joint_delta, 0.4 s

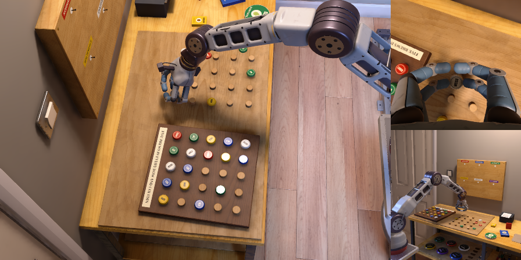R joints 13 47 74 28 37 36, 1081 -104 71, 46 19 -87, 37 -93 0, 4, tips 18 -15 127, 18 5 124, -18 21 131, -18 -20 131. Torso joints 354. Base. Camera 821 720 1370, 11 -47 -88, -99 -11 -6

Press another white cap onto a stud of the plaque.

R437443613541451459499t500500500i500500500m500483491r500516492 B500500500
